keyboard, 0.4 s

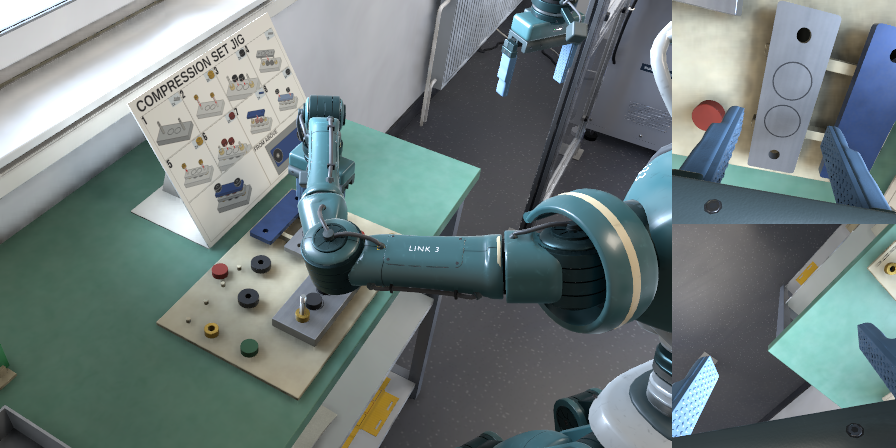R 365 607 1043, 0 100 0, -90 0 -43, 110. L 16 863 984, 0 100 -1, -86 1 50, 62. Base. Camera 933, 4 67 74, 100 -5 0

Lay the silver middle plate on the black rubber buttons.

L> f21 w1
